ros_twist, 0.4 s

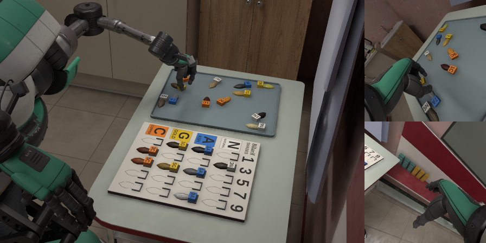R 419 -350 329, 0 0 -100, 100 0 0, 96, tips 15 -12 123, 21 106 124, 4 106 125, -13 107 122, -28 104 102. L 440 467 60, 1 4 -100, -40 -92 -4, 16, tips 15 -25 124, 15 -69 125, 7 -43 74, -10 -40 66, -21 -39 60. Base. Camera 752 -830 950, -19 76 -62, 97 26 2

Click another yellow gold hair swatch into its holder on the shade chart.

right_twist: {linear: {x: 0.000, y: 0.000, z: 0.000}, angular: {x: 0.00, y: 0.00, z: 0.00}}
right_gripper: {position: 0.096}
right_thumb: {thumb_x: 0.000, thumb_y: 0.000, thumb_z: 0.000}
right_index: {index_x: 0.000, index_y: 0.000, index_z: 0.000}
right_middle: {middle_x: 0.000, middle_y: 0.000, middle_z: 0.000}
right_ring: {ring_x: 0.000, ring_y: 0.000, ring_z: 0.000}
right_little: {little_x: 0.000, little_y: 0.000, little_z: 0.000}
left_twist: {linear: {x: -0.071, y: 0.104, z: -0.022}, angular: {x: 0.01, y: 0.01, z: -0.12}}
left_gripper: {position: 0.016}
left_thumb: {thumb_x: 0.000, thumb_y: 0.000, thumb_z: 0.000}
left_index: {index_x: 0.000, index_y: 0.000, index_z: 0.000}
left_middle: {middle_x: 0.000, middle_y: 0.000, middle_z: 0.000}
left_ring: {ring_x: 0.000, ring_y: 0.000, ring_z: 0.000}
left_little: {little_x: 0.000, little_y: 0.000, little_z: 0.000}
cmd_vel: {linear: {x: 0.000, y: 0.000}, angular: {z: 0.000}}
